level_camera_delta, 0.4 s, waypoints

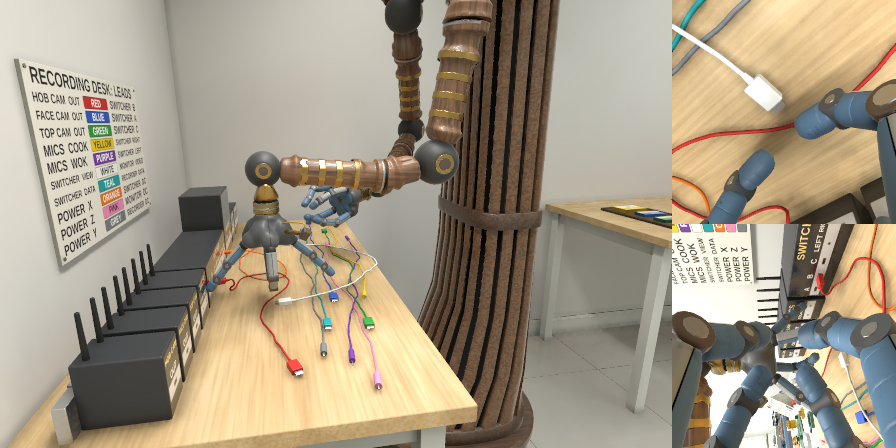R -80 260 1174, -77 16 -62, 53 70 -48, 38, tips 0 -29 179, 29 0 179, 0 29 179, -29 0 179. L -166 383 905, 0 100 0, 23 0 -97, 31, tips 0 25 163, 146 0 157, 0 -25 163, -143 0 160. Base. Camera 436, -1 25 97, 100 3 0

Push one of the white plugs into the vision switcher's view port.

R500501500t500500500i500500500m500500500r500500500 L505514502500501501499t500500500i500500500m500500500r488499488 B500500500
